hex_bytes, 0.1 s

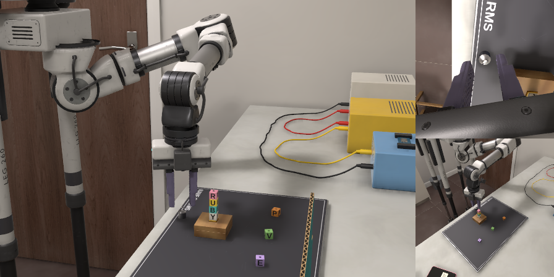R -52 432 998, 0 100 0, 99 0 11, 30. Camera 482, 0 29 96, 100 0 0

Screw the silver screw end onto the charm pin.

7FB7FE852800800800BA7
